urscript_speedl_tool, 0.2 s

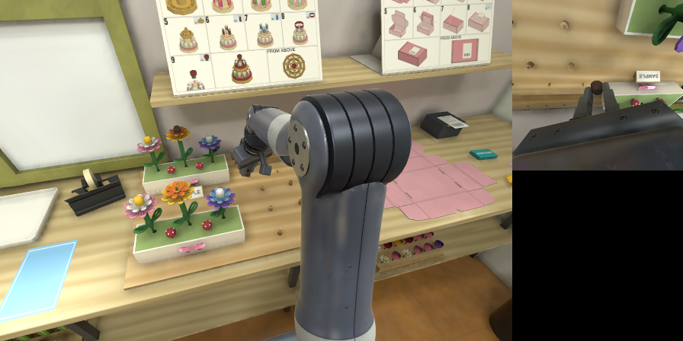R -28 494 566, -20 94 29, -82 0 -58, 21. Base. Head -14 41. Camera 634, 0 66 75, 100 0 0

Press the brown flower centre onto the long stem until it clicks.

speedl(in_tool([-0.012, 0.201, -0.128, -0.05, -0.02, -0.13]), a=5)
rq_move(255)
set_base([0.000, 0.000, 0.00])
set_head([0.00, 0.00])
